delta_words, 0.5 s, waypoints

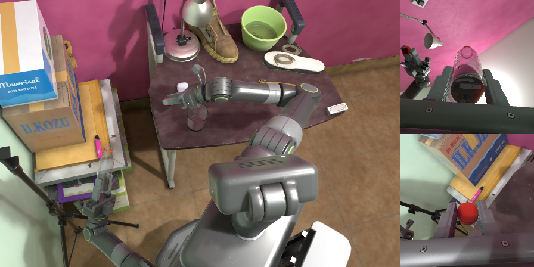R 1 1099 672, -81 57 11, 42 44 79, 30. L -203 1172 390, 15 -72 68, -51 -65 -57, 44. Camera 1980, 9 89 44, 99 -10 0

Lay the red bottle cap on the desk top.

R right 131 down 56 away 150 tipaway 16 cw 23 tipright 13 close 3 L right 4 up 48 away 53 tipaway 2 cw 3 tipleft 4 close 4
